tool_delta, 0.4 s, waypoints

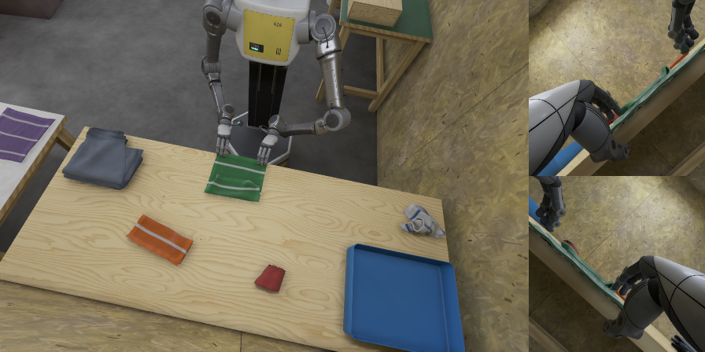R -130 1148 660, -15 64 -75, 4 -76 -65, 53, tips 13 16 134, 25 85 135, 6 86 135, -11 86 131. L 76 1148 618, -15 64 -76, 29 76 58, 53, tips 13 -16 134, 25 -86 136, 6 -86 135, -12 -86 131. Base. Camera 1150, 7 90 42, 100 -8 0

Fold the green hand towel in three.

R501491506500499499501t500500500i500500500m500501500r500500500 L502509506500500500499t500500500i500500500m500500500r500500500 B500500500
